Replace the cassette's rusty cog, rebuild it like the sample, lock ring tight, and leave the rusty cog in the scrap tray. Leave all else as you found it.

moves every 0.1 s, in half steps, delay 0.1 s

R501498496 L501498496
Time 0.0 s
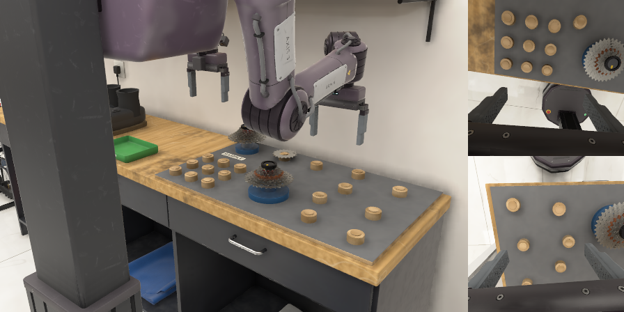C521 R560586502500600500421500562110e515547428 L480574563500600500579500438110e414476544

B498503500
B494512500
R497498497 L497498497 B488524499
B483535499
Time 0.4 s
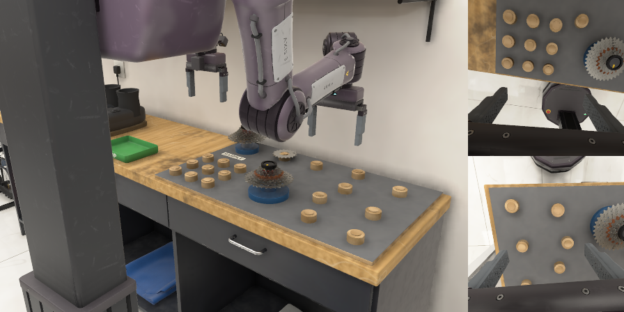C521 R554587503499600500422499562110e509547429 L474574564499600500578501438110e408476545

B479543500
B476549500
B474552499
R502500499 B474551499
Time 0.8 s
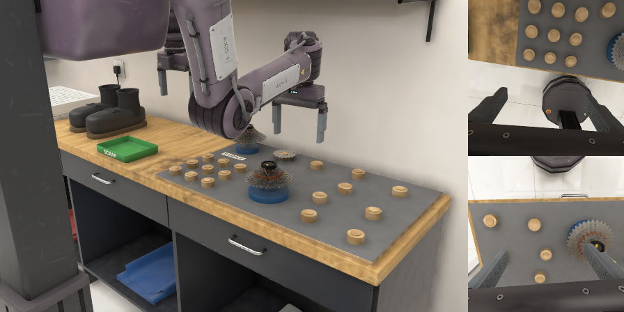C521 R530586508500600500422500562110e486547434 L451574569500600500578500438110e385476550

B476547499
B479541499
B484533499
B489523499
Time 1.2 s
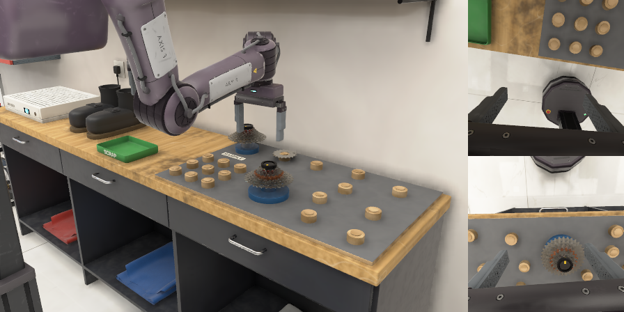C521 R510586512500600500422500562110e466546438 L431574573500600500578500438110e366476555

B494512500
hold
hold
hold
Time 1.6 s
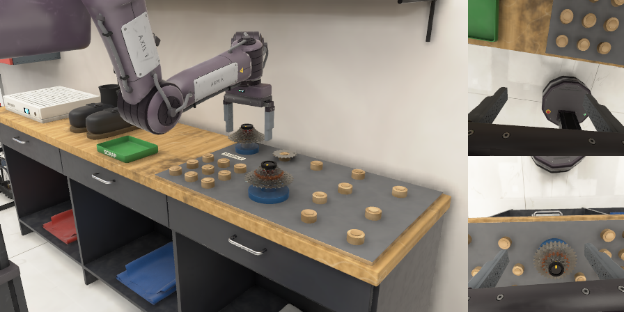C521 R508586513500600500422500562110e462546439 L429574573500600500578500438110e363476555

hold
hold
hold
hold
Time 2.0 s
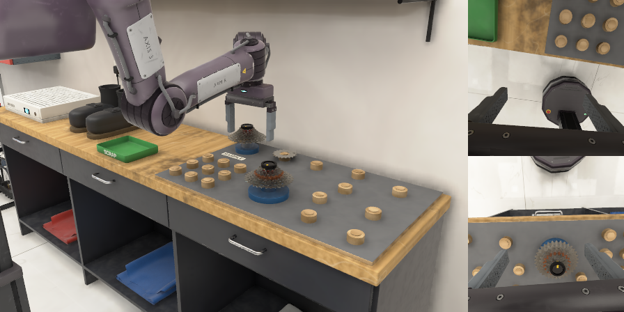C521 R507586513500600500422500562110e462547438 L428574574500600500578500438110e362476555

hold
hold
R504498499500504500460
R509490515500520500500
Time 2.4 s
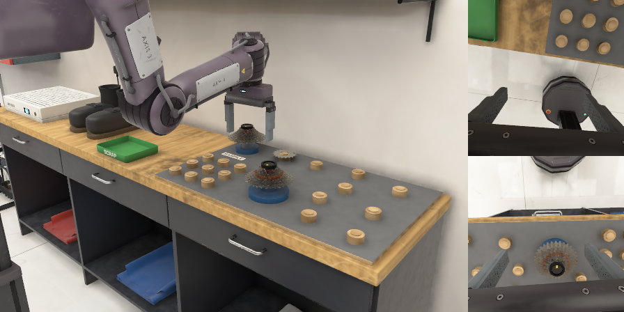C521 R508586513500600499424500565110e462546439 L428574573500600500578500438110e362476555

R518480535502540500500
R532470555502562500500
R540464570500578500500
R543462575500584500500 L500498498
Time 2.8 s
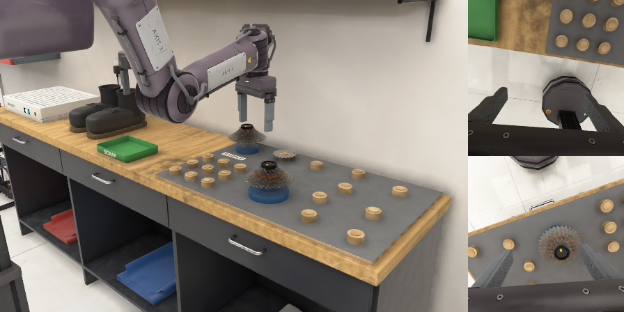C521 R514580525499600500458500591083e471540447 L428574574500600500578500438110e362476555

R542462572502582499500
R533466558502568499500
R525472541500552498500
R512484519500528498500
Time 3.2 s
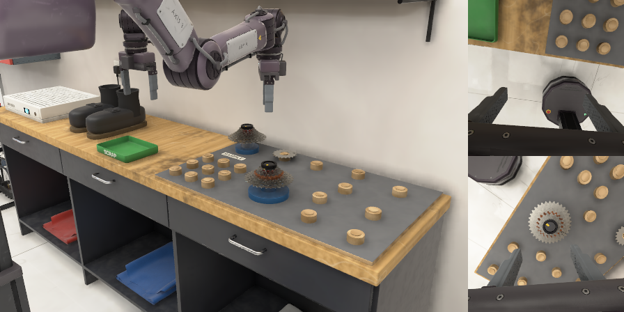C521 R522573540500600499512501599070e480529459 L428574574500600500578500438110e362476555

R501494502502508500500
hold
hold
hold
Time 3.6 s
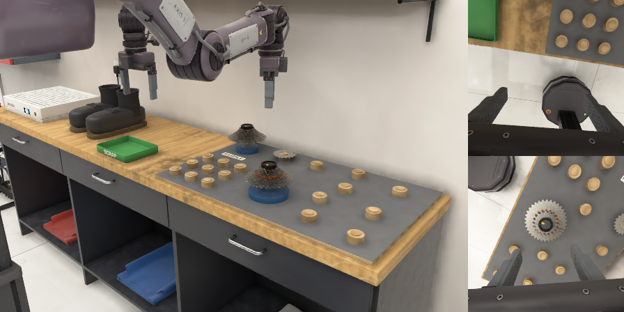C521 R522573540500600500514500599070e480528459 L428574574500600500578500438110e362476555

hold
hold
R499498494
hold
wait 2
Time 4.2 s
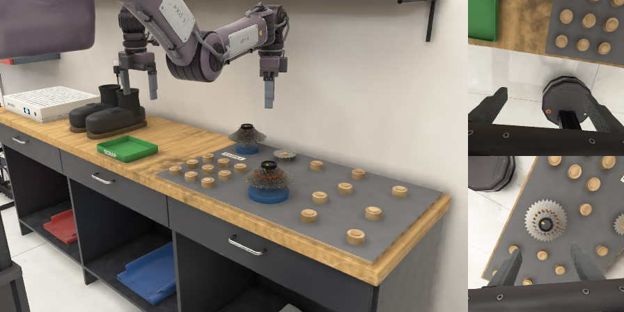C521 R522573539500600500513500599070e480528459 L428574574500600500578500438110e362476555

R499502496 L501502496
R499510496e505504505 L501510496e508514500
R501522496e505520505 L499522498e508528500
R501534496e505532505 L499534498e506540499
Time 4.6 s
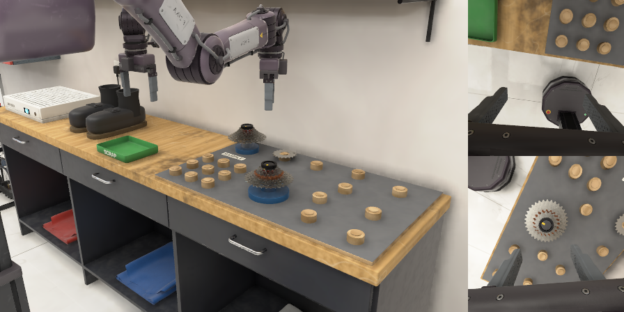C521 R522576539500600500513500599070e480531459 L428577574500600500578500438110e362479555

R499544498e503536505 L500544498e508546500
R499552498e503536503 L501552496e510550500
R499550496e503536503 L501550496e510548500
R501542496e505534505 L499540496e508544500
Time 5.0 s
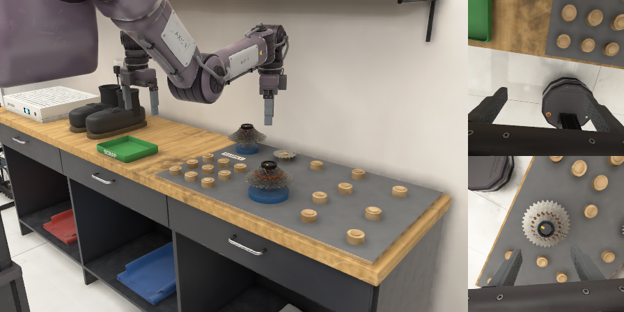C521 R522587539500600500513500599070e480541459 L428588574500600500578500438110e363489555

R501536496e505534505 L499536496e506542499
R501540496e505534505 L499540498e508544500
R499540496e503534505 L500540498e508544500
R499538496e503534505 L500538498e508542500
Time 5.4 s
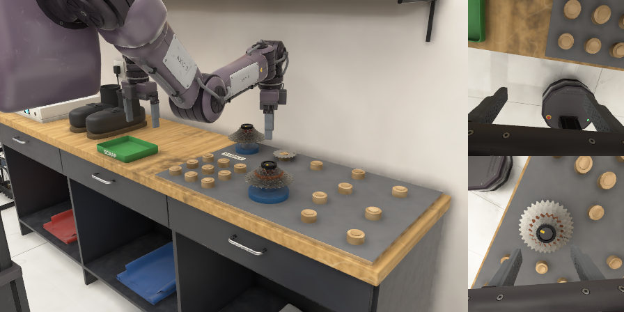C521 R522598539500600500513500599070e480550459 L428599574500600500578500438110e362498555

R499538498e505534505 L499538496e508542500
R501540496e505534505 L499540496e506544499
R501538496e503534505 L500538498e508542500
R499536496e503534505 L500536498e508540500
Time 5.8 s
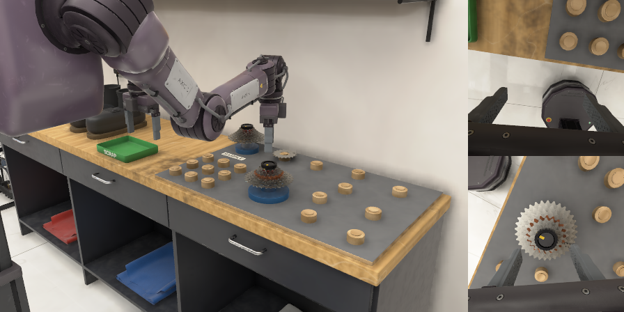C521 R522607539500600500513500599070e480560459 L428608574500600500578500438110e363508555

R499530498e505532505 L501530496e506538499
R499520498e504526507 L499518496e504530501
R501506496
hold
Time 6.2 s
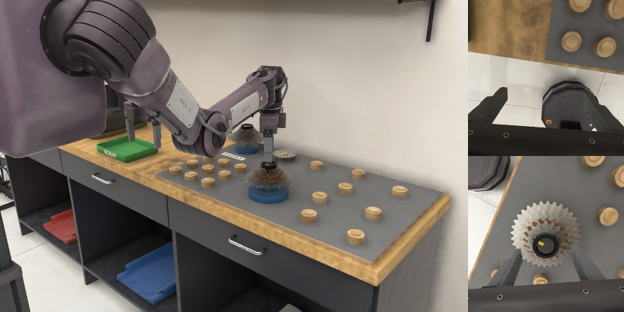C521 R522611540500600500513500599070e480566459 L428612574500600500578500438110e362513555

hold
hold
hold
R499512498500500498492 L500500498
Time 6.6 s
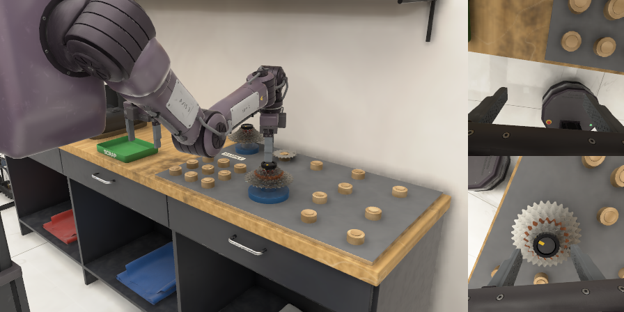C521 R522611540500600500513500599070e480566459 L428611574500600500578500438110e362513555

R499524498
R499526496
R501518496
R500516498
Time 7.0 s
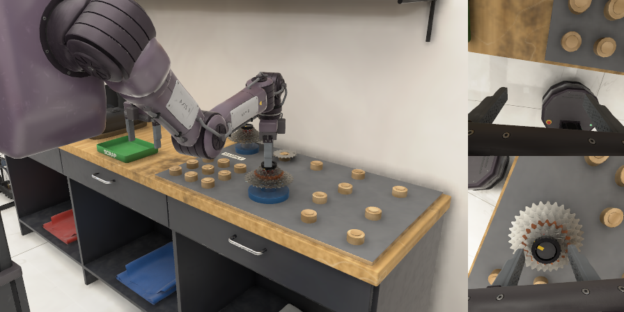C521 R522616539500600500513500599062e480567458 L428612574500600500578500438110e362513555

R499512498
R499506496
hold
hold
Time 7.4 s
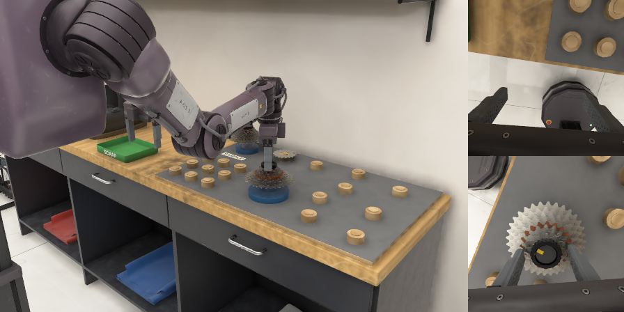C521 R522618539500600500513500599062e480567458 L428612574500600500578500438110e362513555

R500498498500500500470
hold
hold
R499498496
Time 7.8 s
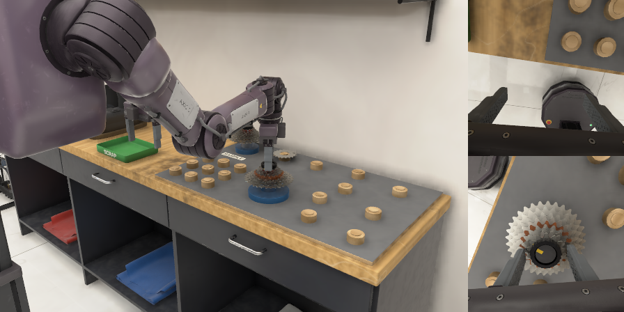C521 R522618540500600500513500599045e480567458 L428612574500600500578500438110e362513555

hold
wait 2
R499500496
R499502496500492500500
R499502498500454500500
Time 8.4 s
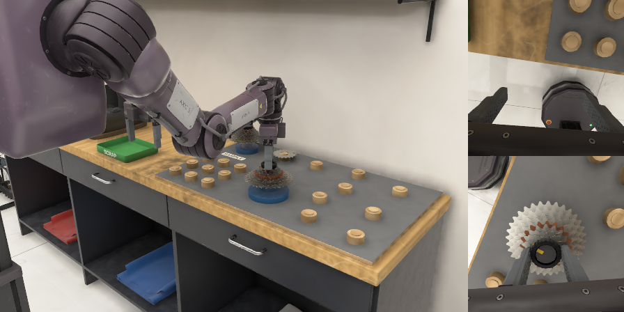C521 R522618540501600500507500600043e480567458 L428612574500600500578500438110e362513555

R499502498500414500500
R499502496500396500500
R499502496500392500500
R499502496500394500500
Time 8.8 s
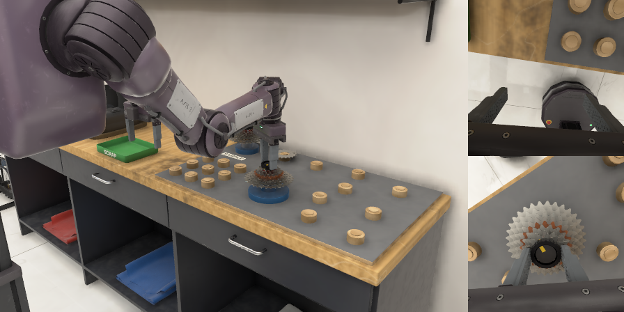C521 R522618540501600500443500582043e482565459 L428612574500600500578500438110e362513555

R499502496500394500500
R499502496500394500500
R499502496500394500500
R499502498500394500500
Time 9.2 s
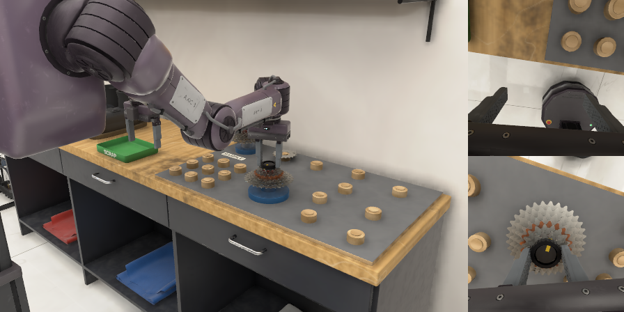C521 R522618540500600500400500505043e486561460 L428612574500600500578500438110e362513555

R499502498498392500500
R499502498500394500500e534452514
R499502498500394500500
R499502496500394500500
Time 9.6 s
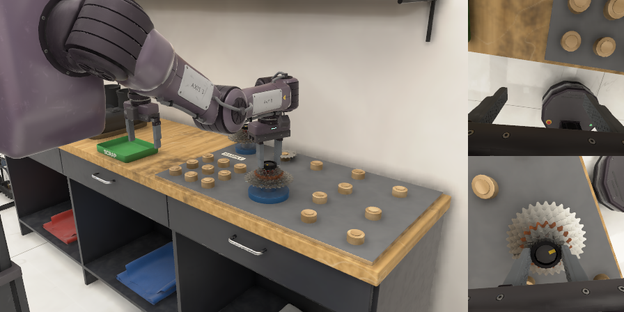C521 R522618540500600500428500431043e492553463 L428612573500600500578500438110e362513555

R499500496500394500500
R499500496500394500500
R499500496500394500500
R499500496500394500500
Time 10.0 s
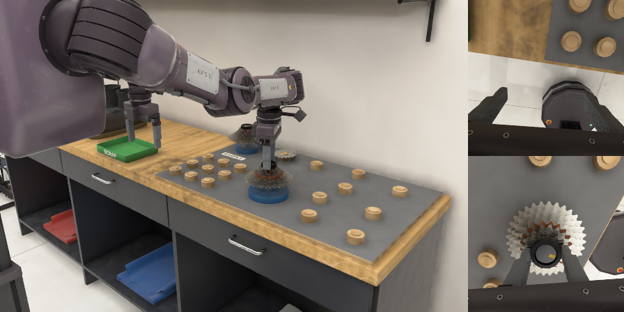C521 R522618540500600500490500400043e495546465 L428612573500600500578500438110e362513555

R499500498500394500500
R499500498500394500500
R499498496500400500510
R499498496500440498500
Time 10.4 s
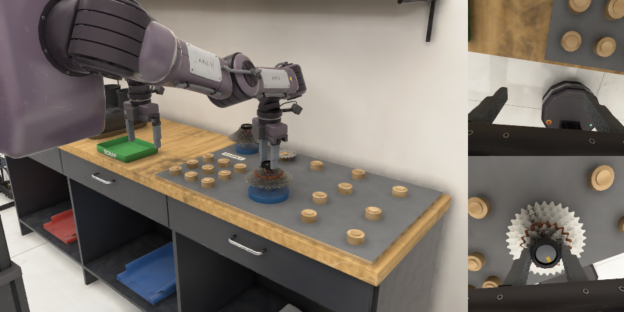C521 R522618540500600500564500423043e496541467 L428612574500600500578500438110e362513555

R499498496500480498500
hold
R499498496500500500500
hold
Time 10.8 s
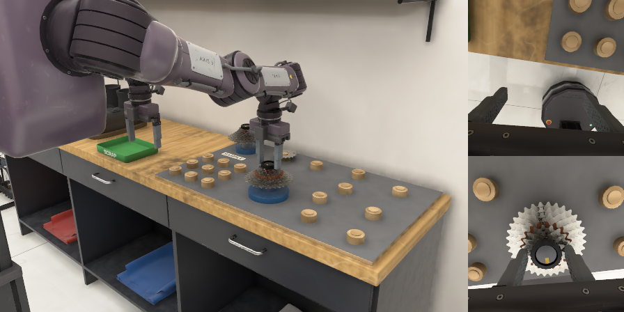C521 R522618540500600500571500429053e497541467 L428612574500600500578500438110e362513555

R497498495500508500500
R497498495500546500500
R498498493502586500500e497516495
R498498493502602500500
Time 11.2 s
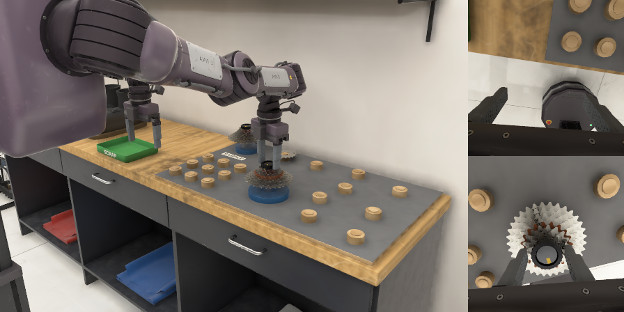C521 R522618540500600500542500409053e496543466 L428612574500600500578500438110e362513555

R499498494500604500500
R499496496500606500500
R497498495500606500500e489524495
R497498495500606500500
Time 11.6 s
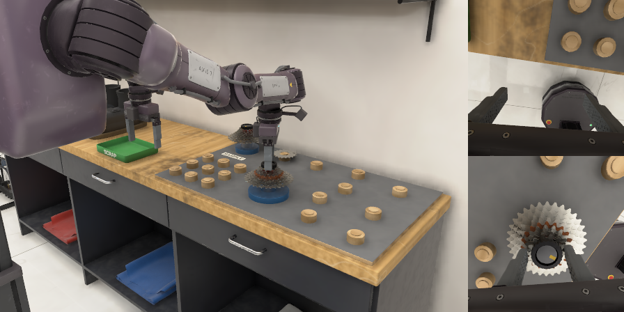C521 R522618540500600500454500411053e495548464 L428612574500600500578500438110e362513555

R498500493500606500500
R499498494500604500500
R497498495500604500500
R497498497500606500500
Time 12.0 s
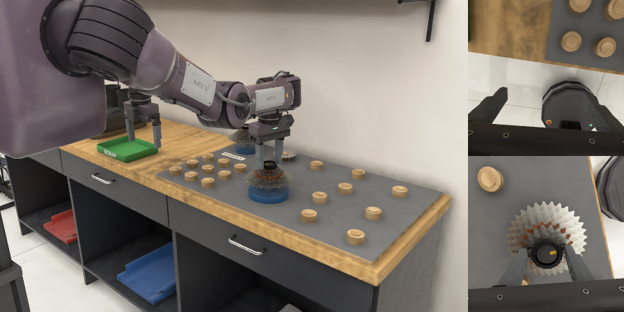C521 R522618540500600500407500464053e491555463 L428612574500600500578500438110e362513555

R499498496500606500500
R499498496500604498500
R497498495500604498500
R499498496502604500500
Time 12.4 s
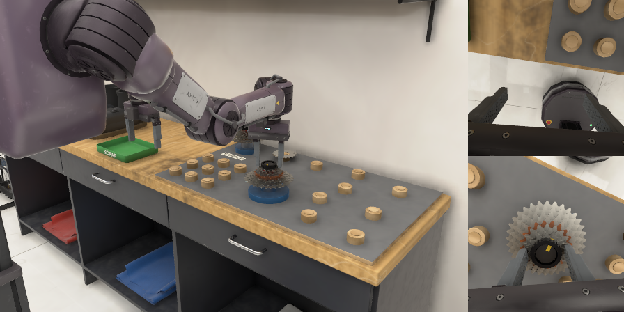C521 R522618540500600499410501544053e485562460 L428612574500600500578500438110e362513555

R499498496502604500500
R499498496500604500500
R500498498500604498500
R500498498500604498500
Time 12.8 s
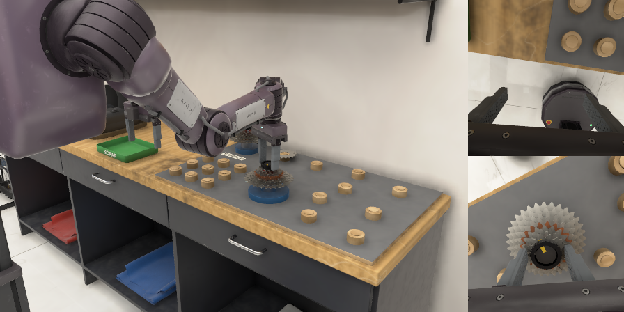C521 R522618540500600500481500598053e481566459 L428612574500600500578500438110e362513555

R499500496500604500500
R501498496502604500500
R500498498502604499500
R499498498500604500500
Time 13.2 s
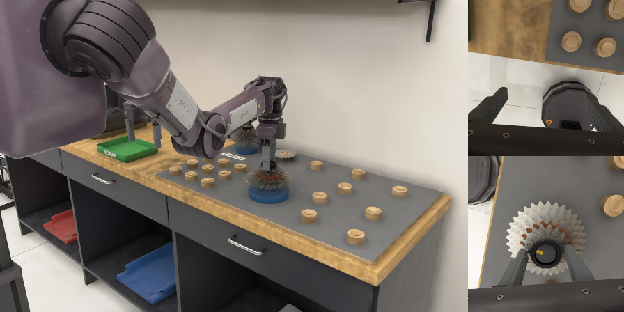C521 R522618540500600500550499587053e479567459 L428612574500600500578500438110e362513555

R499498496500606500500
R501498496500606500500
R501498496500596500500
R499498496500558500500
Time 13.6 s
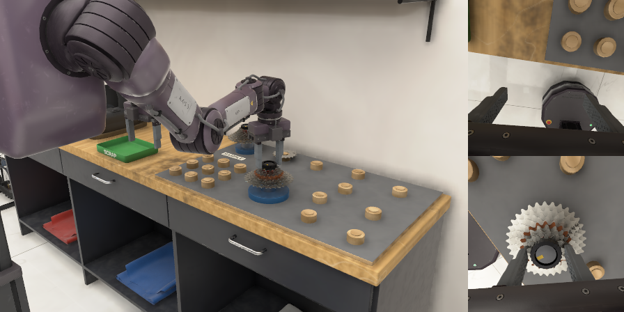C521 R522618540500600500598500520053e479565461 L428612574500600500578500438110e362513555

R499498496500518498500
hold
R501498496500500500479
hold
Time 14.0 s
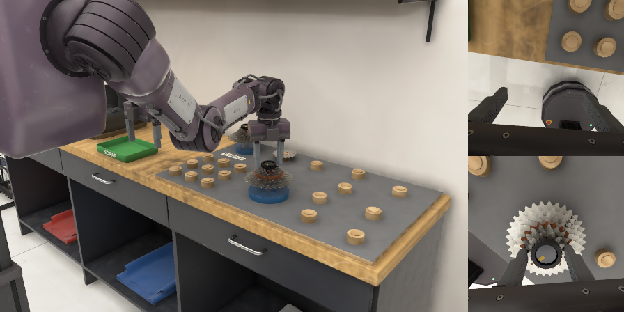C521 R522618540500600500599499516053e479564462 L428612574500600500578500438110e362513555

hold
R499498496
hold
hold
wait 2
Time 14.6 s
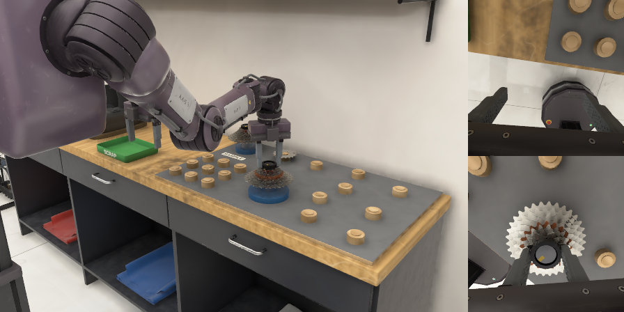C521 R522618540500600500599500516044e479564462 L428612574500600500578500438110e362513555

hold
R499498496500456500500
R499498496500412500500
R499498496500398500500
R499498496500398500500
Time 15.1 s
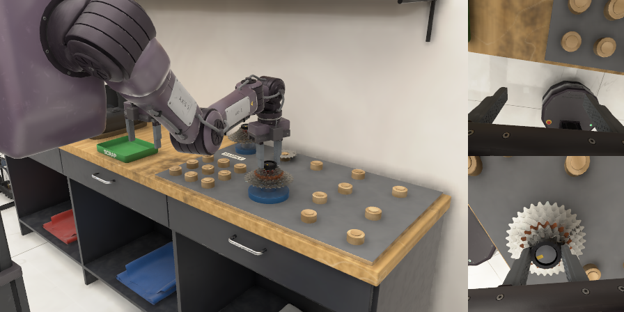C521 R522618540500600500576500565043e479566460 L428612574500600500578500438110e362513555

R499498496500398500500
R499498496500398500500
R501498496500398500500
R501498496500398500500
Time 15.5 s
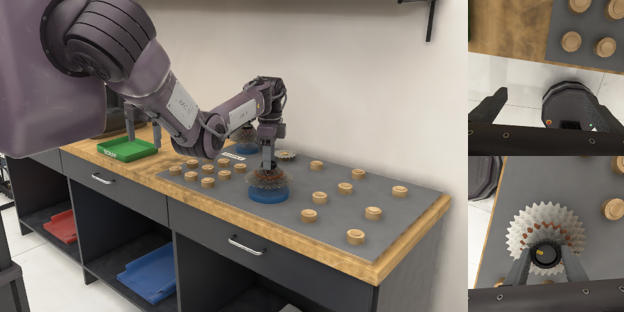C521 R522618540500600500497500600043e480567458 L428612574500600500578500438110e362513555

R501498496500400498500e519482507
R501498496500400498500
R500498498500398500500
R500498498500398500500
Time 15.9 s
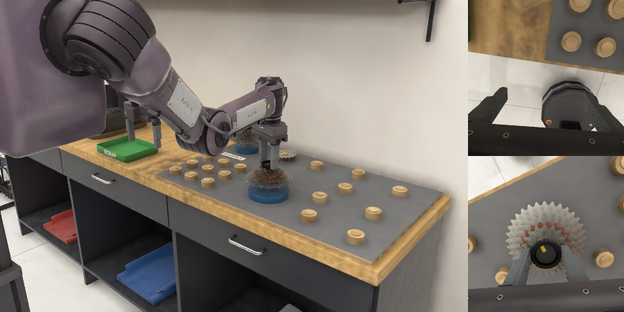C521 R522618539500600500427500568044e483564459 L428612574500600500578500438110e362513555

R500498498500400498500
R500498498500398498500
R499498498500398498500
R499498498500398498500
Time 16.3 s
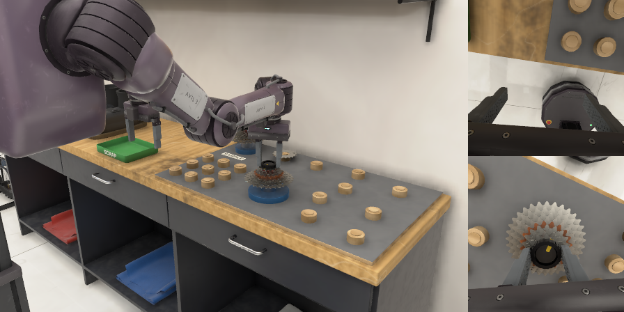C521 R522618539500600500400500506043e487559461 L428612574500600500578500438110e362513555

R499498498500398498500
R499498498500400498500
R499498498500400498500
R499498498500398498500
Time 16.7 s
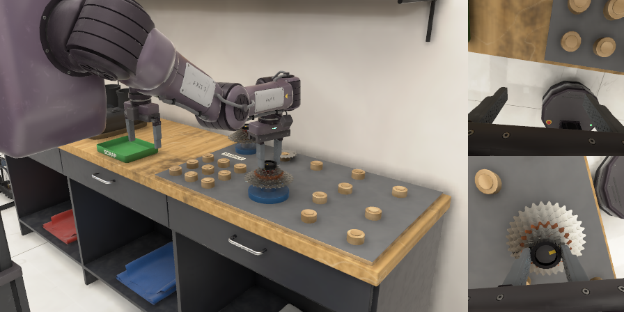C521 R522618539500600500426500433044e493552463 L428612573500600500578500438110e362513555

R499498498500398498500
R499498498500398498500
R499498498500398500500
R499500498500400500500
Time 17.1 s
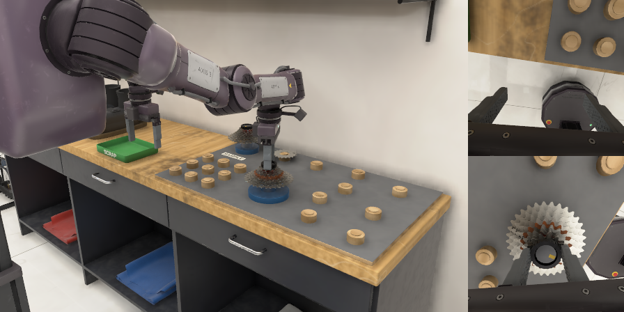C521 R522618540500600500496500400044e496545465 L428612574500600500578500438110e362513555

R499500498502398500500
R499500496500406500510
R499500496500442500500
hold
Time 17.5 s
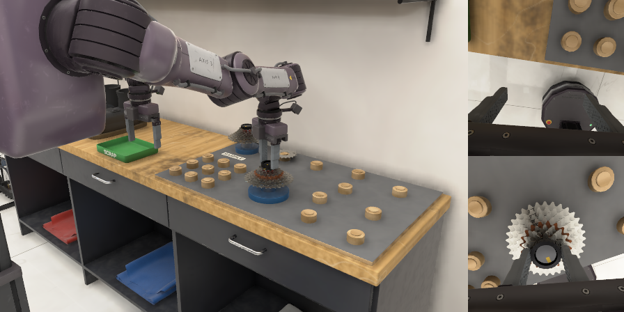C521 R522618540500600500557500418044e496541467 L428612574500600500578500438110e362513555

hold
hold
hold
R497496495502508500500
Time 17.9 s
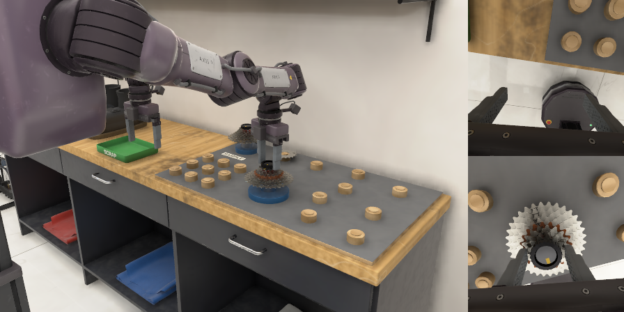C521 R522618540500600500558500418053e496541467 L428612574500600500578500438110e362513555

R497494495502544500500
R498496493500584500500
R498498493500600500500e495516497
R497498495500602500500
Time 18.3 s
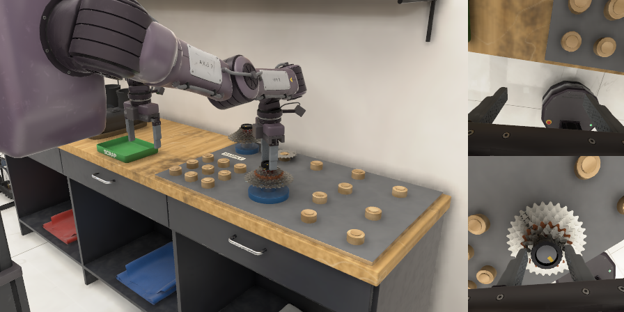C521 R522618540500600500498500400054e496544465 L428612574500600500578500438110e362513555

R499498496500602500500
R499498496500602500500
R497498495500602500500e487528493
R498498493500602500500
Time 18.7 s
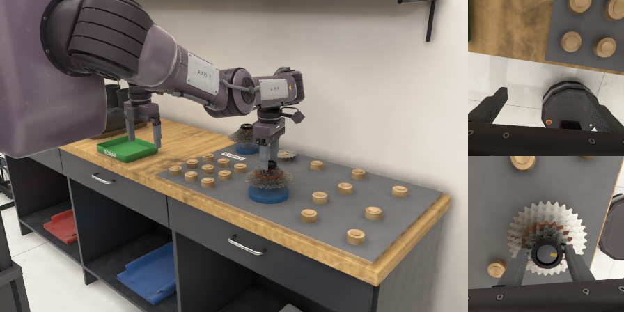C521 R522618540500600500427500431054e494550464 L428612574500600500578500438110e362513555

R498498493500602500500
R499498496500602500500
R499498496500602500500
R499498496500600498500
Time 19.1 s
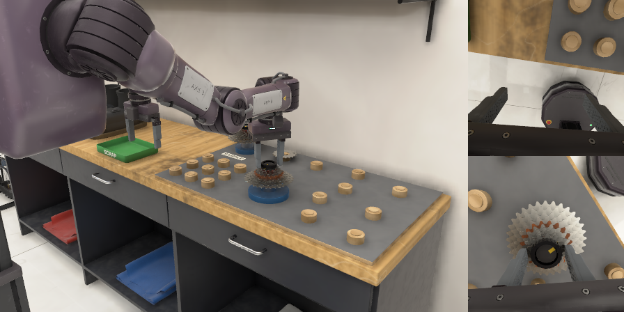C521 R523618540500600500400500504054e489557462 L428612574500600500578500438110e362513555

R497498495500600498500
R497498495500600500500
R499498496502600500500
R500498498502602499500
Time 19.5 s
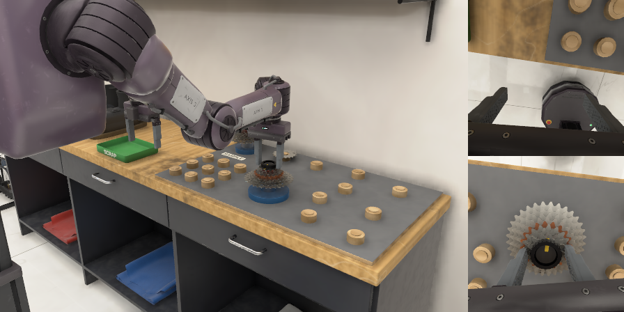C521 R522618540500600500426500567054e484564460 L428612574500600500578500438110e362513555

R499498496500602500500
R499498496500600500500
R500498498500600498500
R500500498500600500500
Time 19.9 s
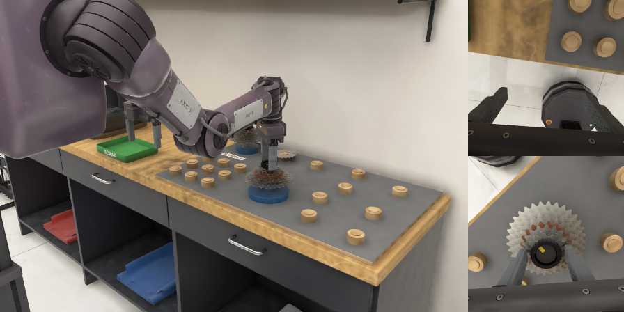C521 R522618540500600500496500600054e481566459 L428612574500600500578500438110e362513555

R501498496502602500500
R499498496500602498500
R499498496500600500500
R500498498500602500500
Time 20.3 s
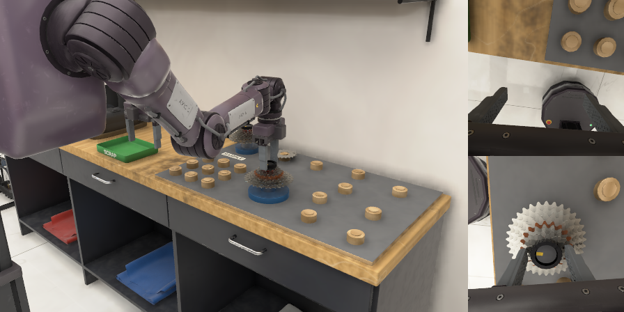C521 R522618539500600500568500573054e479567459 L428612574500600500578500438110e362513555

R500498498500602500500
R501498496500594498500
R499500496500556498500
R499498496500518500500
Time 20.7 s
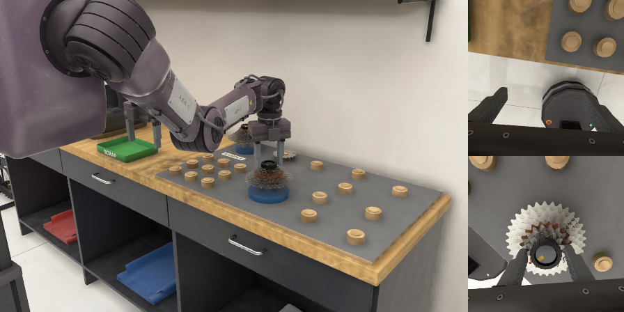C521 R522618540500600500598500517053e479565461 L428612574500600500578500438110e362513555

hold
R499498496500498500479
hold
hold
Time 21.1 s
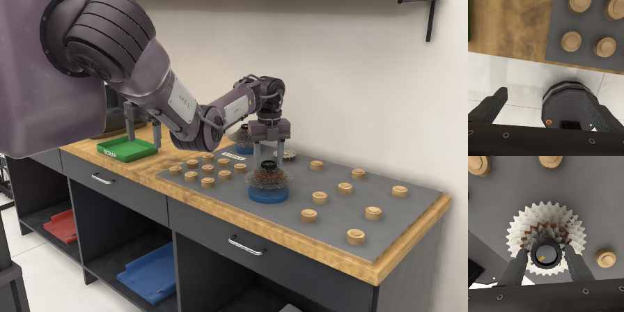C521 R522618540500600500599500517053e479565461 L428612574500600500578500438110e362513555

hold
hold
hold
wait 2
R499498496500456500500
